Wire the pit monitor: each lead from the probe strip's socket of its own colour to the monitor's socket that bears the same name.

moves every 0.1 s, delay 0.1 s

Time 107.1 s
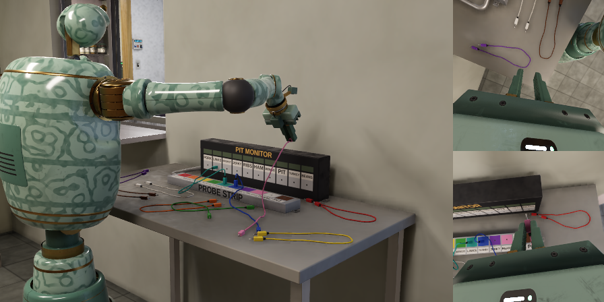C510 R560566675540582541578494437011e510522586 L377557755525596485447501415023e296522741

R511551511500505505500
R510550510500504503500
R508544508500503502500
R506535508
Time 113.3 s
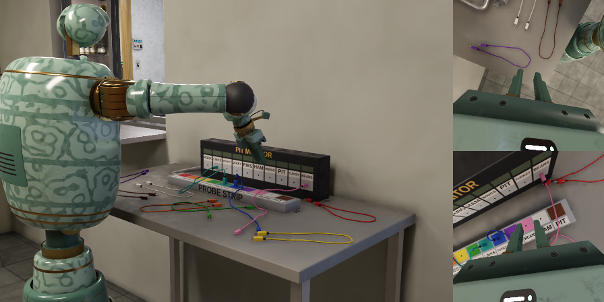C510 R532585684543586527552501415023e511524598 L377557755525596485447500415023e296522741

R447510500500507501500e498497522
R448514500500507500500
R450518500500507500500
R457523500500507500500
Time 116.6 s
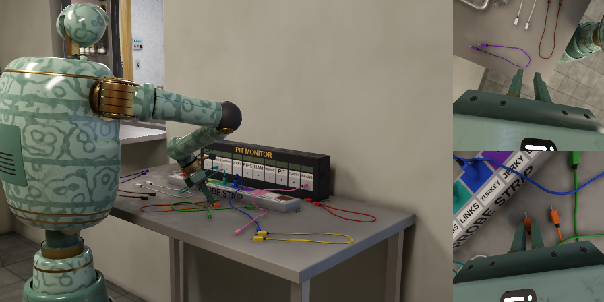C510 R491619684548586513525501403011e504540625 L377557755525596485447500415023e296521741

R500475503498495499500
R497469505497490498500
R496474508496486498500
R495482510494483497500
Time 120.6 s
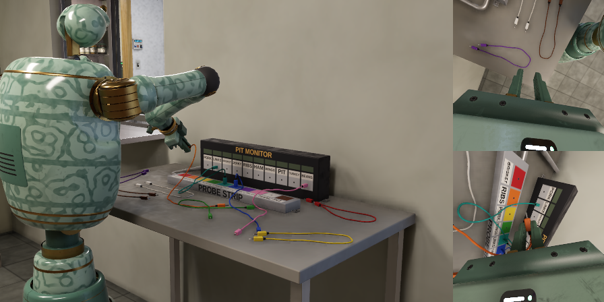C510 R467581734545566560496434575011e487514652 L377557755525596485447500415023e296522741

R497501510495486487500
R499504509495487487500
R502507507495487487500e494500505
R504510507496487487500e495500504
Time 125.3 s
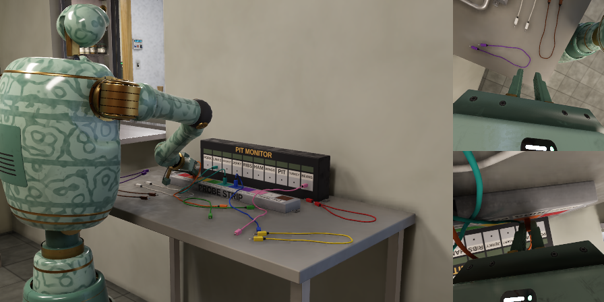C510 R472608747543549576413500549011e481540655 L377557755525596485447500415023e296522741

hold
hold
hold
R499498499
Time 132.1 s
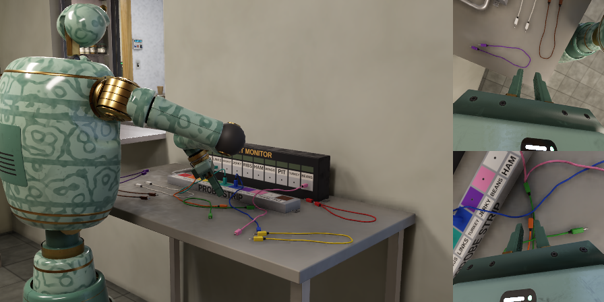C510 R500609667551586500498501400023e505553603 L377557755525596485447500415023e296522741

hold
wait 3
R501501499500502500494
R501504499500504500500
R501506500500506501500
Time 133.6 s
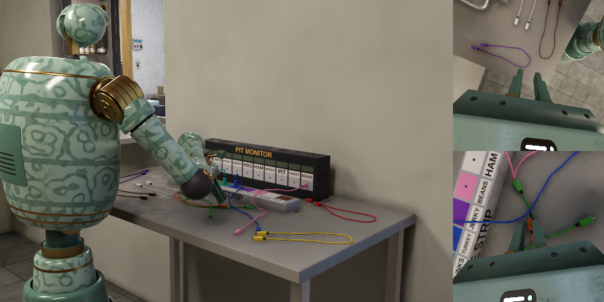C510 R502617667548587488475501403017e481585603 L377557755525596485447500415023e296522741

R500512500
R501510500
R500504499500500500483
hold
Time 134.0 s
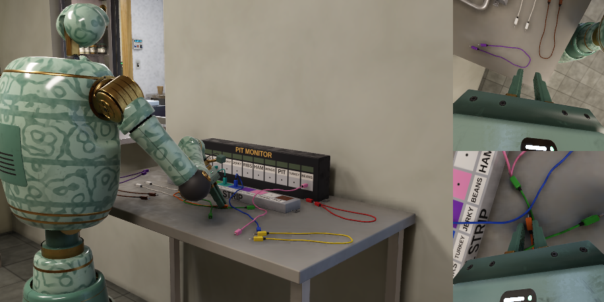C510 R501619667549586488475501403017e481585603 L377557755525596485447501415023e296522741

R500504500
hold
hold
hold
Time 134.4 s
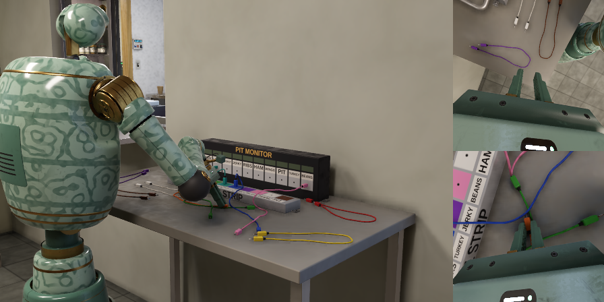C510 R501619667549586488475501403011e481585603 L377557755525596485447501415023e296522741

hold
hold
hold
R500503500501500503500
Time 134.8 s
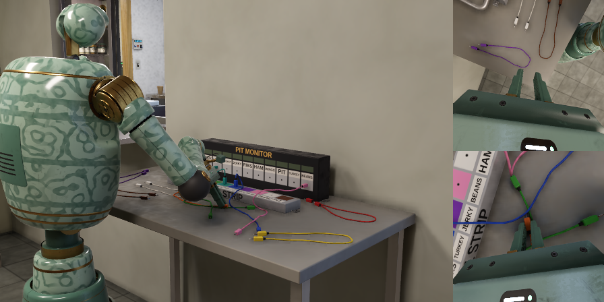C510 R501619667549586488475501403011e481585603 L377557755525596485447501415023e296522741

R500501500502499506500
R499498500502498510500
R499494500503498514500
R499490500503498516500e512490494
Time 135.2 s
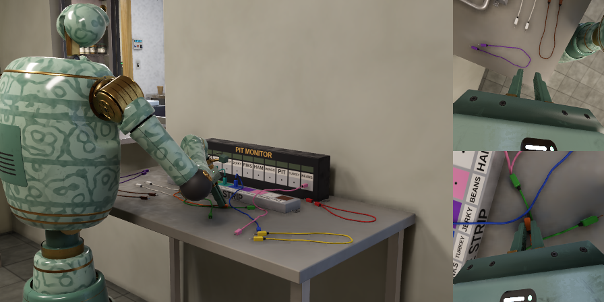C510 R501619667542590490476500403011e482584602 L377557755525596485447500415023e296522741

R499487499503497518500e520481493
R500485499503496519500e526474491
R501483499503496519500e527471491
R503479499502496519500e524471494
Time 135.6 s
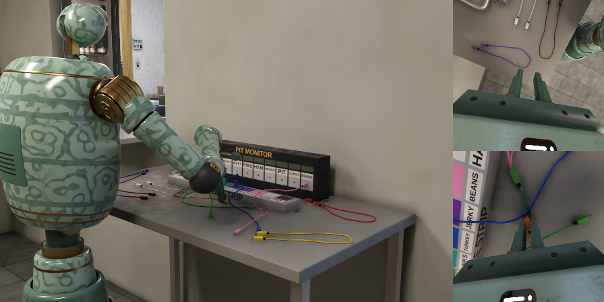C510 R501614667518598496481500402011e490577599 L377557755525596485447501415023e296521741

R506476499501496519500
R507474500502495519500
R507475500502495519500
R507474499502495518500e514477502
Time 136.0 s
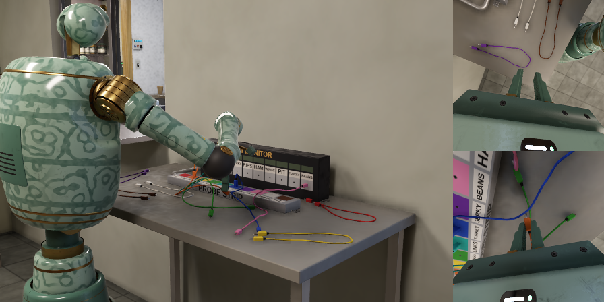C510 R503604667491600499487498401011e498567597 L377557755525596485447500415023e296521741

R508472499502495518500e514474503
R512464501502494515500
R517456502502493510500e516461509
R519451503501492503500e516453509
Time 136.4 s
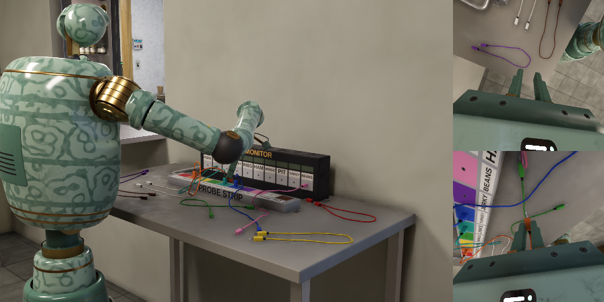C510 R507592667466594501496500400011e504556599 L377557755525596485447501415023e296521741

R521450504501492498500e513451510
R522450505501492495500e509451512
R522452507501492493500e505451514
R520457514503490491500e501459519
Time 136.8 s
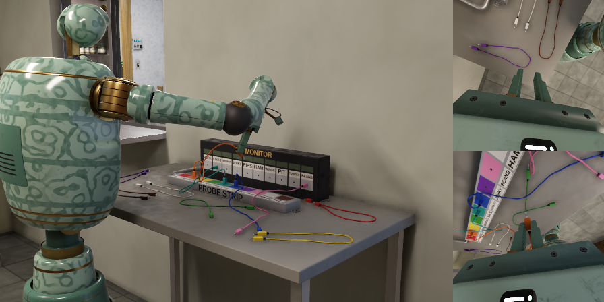C510 R516571669466594498508501400011e510535603 L377557755525596485447500415023e296522741

R516466521505488489500e497473519
R508484528507488488500e496490518
R501500533509488487500
R495512537510489487500
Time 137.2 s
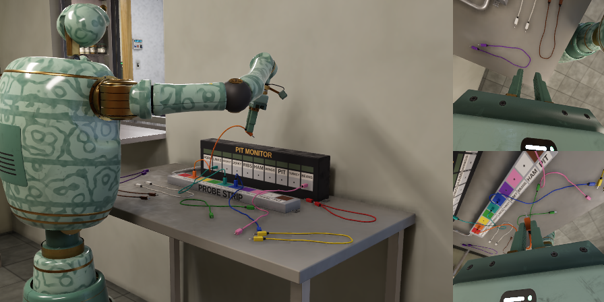C510 R523557679483598501527506404011e509524613 L377557755525596485447500415023e296521741

R492519538510489487500
R491521538510489486500
R491521538509489486500
R490521538509489486500
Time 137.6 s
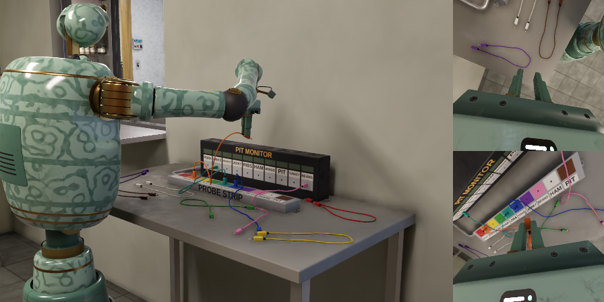C510 R520563693499599511542511410011e507531619 L377557755525596485447500415023e296521741

R490521539509489486500e487529519
R490520539508489485500e485529520
R491520538508490485500
R491523538507490485500
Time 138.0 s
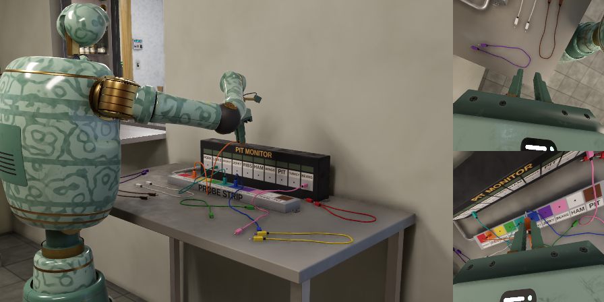C510 R517572709516596523558510419011e502542628 L377557755525596485447500415023e296521741

R492527538506490485500
R496536533505492487500
R501543527505495491500
R504543518
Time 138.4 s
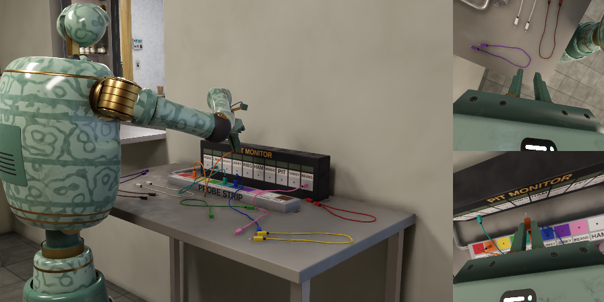C510 R514584725531589533570502429011e495550636 L377557755525596485447500415023e296522741

R506539511502499498500
R506532507
R504527505
R504521504
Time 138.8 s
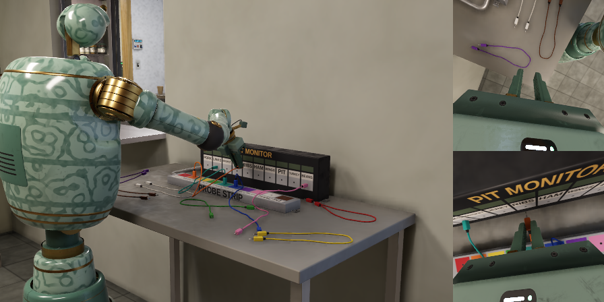C510 R517601731535587536572500430011e489556640 L377557755525596485447500415023e296522741

R503517503
R502509501
R500503500
hold
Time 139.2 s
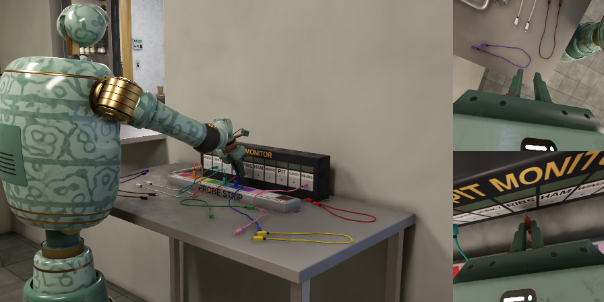C510 R518607732535587536572501430011e487557641 L377557755525596485447500415023e296522741

hold
R502500503
R503501506
R504500506
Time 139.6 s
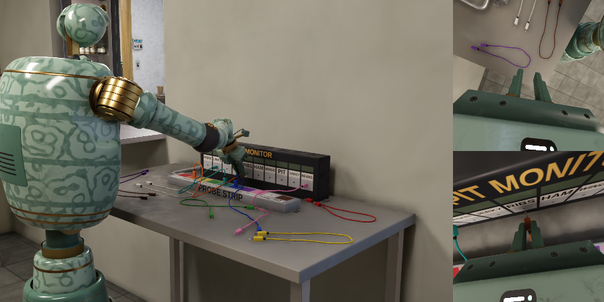C510 R519608733534587536572501430011e487557641 L377557755525596485447500415023e296522741

R504500504
R504499503500500500500
R506499505
R507499506
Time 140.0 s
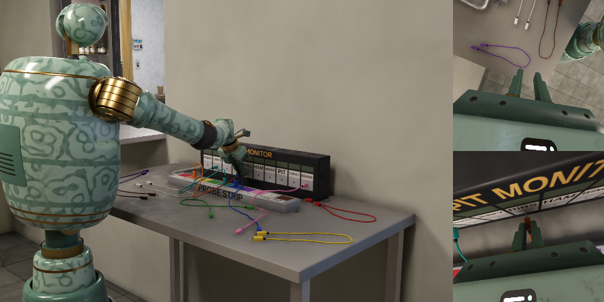C510 R519608734533587535572501430011e485556644 L377557755525596485447501415023e296522741

R508499507
R509500507
hold
R509500507
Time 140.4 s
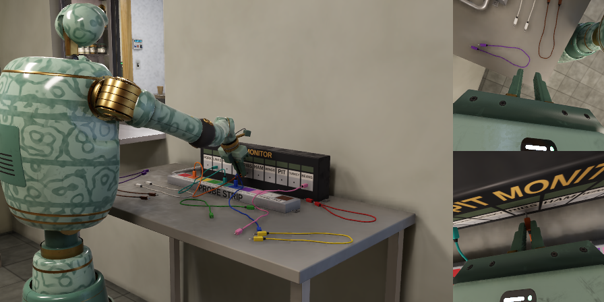C510 R519608734532588534572501430011e484555646 L376557754526596485447501415023e296522740

hold
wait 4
R503500502502500499500
R498499498500500500500
R497498497501500499500
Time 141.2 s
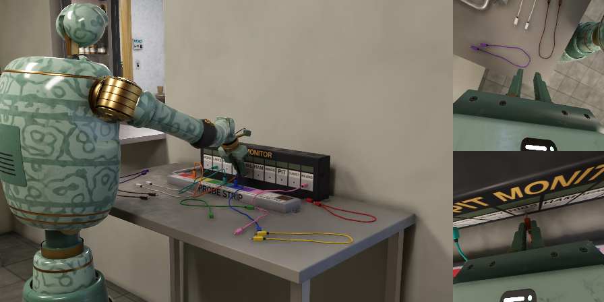C510 R519607734532588534572501430011e485555645 L377557755525596485447500415023e296522740

R497496496502500498500
R500496498502500498500
R502499502
R503500504
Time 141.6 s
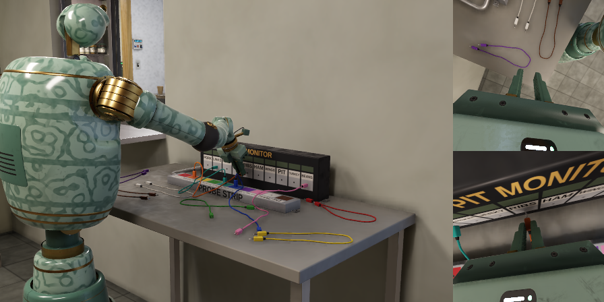C510 R519606734534587536572501430011e487556643 L377557755525596485447501415023e296522741

R503500504
R503499503
R504500504
hold
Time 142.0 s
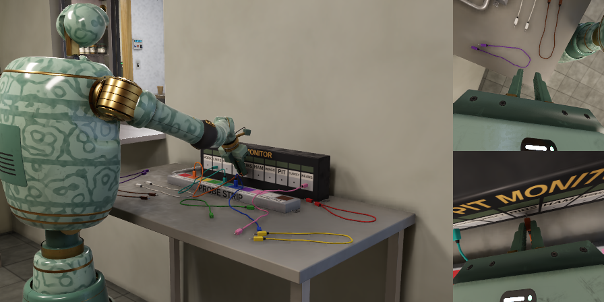C510 R520607735534587536572501430011e485555645 L377557755525596485447501415023e296522741

hold
hold
R504499504501500500500
R506499507501500499500
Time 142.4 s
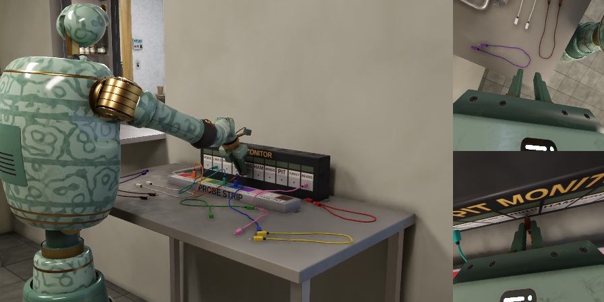C510 R521607736534587536572501430011e485554646 L377557755525596485447501415023e296522741

R507499508
R508499508502500498500
hold
hold
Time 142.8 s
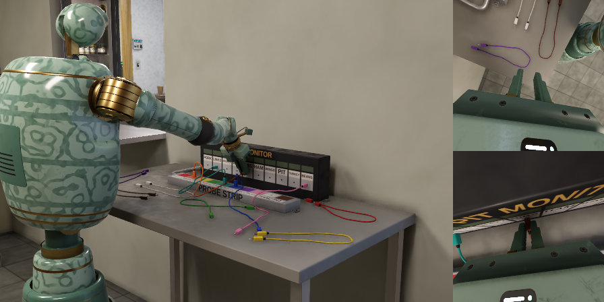C510 R522607737534587535572500430011e483553648 L377557755525596485447501415023e296522741

hold
R504499504
R502499502
R501499501
R500499501502500499512
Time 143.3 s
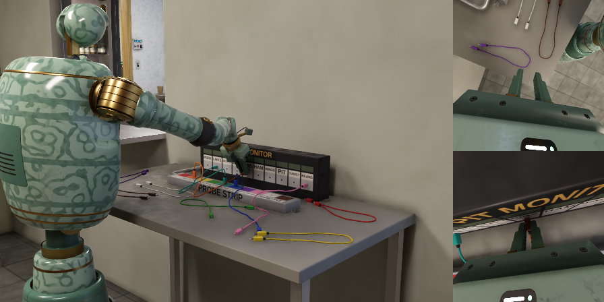C510 R522607737534587536572500430011e484554647 L377557755525596485447500415023e296522741

R500499501
R500500500
hold
R500499499
